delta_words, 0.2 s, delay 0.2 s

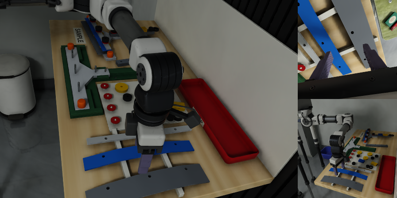R 51 463 361, -1 100 -2, 12 -1 -99, 67. Base. Camera 536, 9 64 77, 99 -15 0

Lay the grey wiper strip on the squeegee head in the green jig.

R right 29 down 20 near 33 ccw 13 B500500500
